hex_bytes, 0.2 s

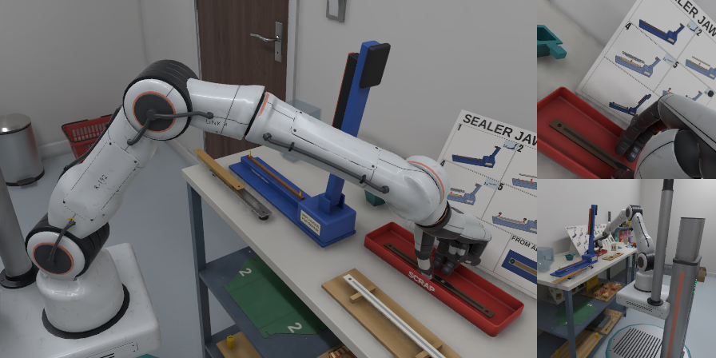R 346 642 718, 5 100 0, 82 -4 58, 20, tips 21 47 176, 33 87 178, 9 88 177, -15 61 79, -31 60 73. Base. Camera 670, 1 52 86, 100 -1 0

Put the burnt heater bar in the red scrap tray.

7FA804780800800800D7B800800800800800800800800800800800800800800800800800800
